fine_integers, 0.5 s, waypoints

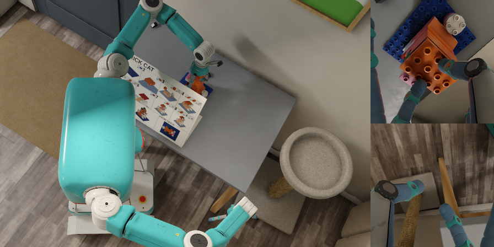R 547 -253 87, 0 -1 -100, -5 100 -1, 29, tips 0 -21 123, 96 0 109, 0 21 123, -96 0 108. L 420 392 134, 2 -2 -100, 79 -61 3, 23, tips 0 18 123, 80 0 120, 0 -19 122, -81 0 120. Base. Camera 154 -514 1732, 11 38 -92, 99 -3 11
54712,-25303,8707,-774,31394,-88,2939,0,-2144,12335,9611,0,10870,0,2135,12333,-9625,0,10821,42037,39200,13386,27929,13776,105,2329,0,1812,12277,8026,0,12010,0,-1857,12246,-8065,0,12020,0,0,0

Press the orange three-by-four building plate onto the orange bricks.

54703,-25302,8715,-773,31395,-90,2985,0,-2124,12337,9614,0,10868,0,2170,12328,-9597,0,10848,41986,39191,12215,27931,13777,97,886,0,975,11839,7992,0,12028,0,-635,11696,-8460,0,11709,10,-2,2
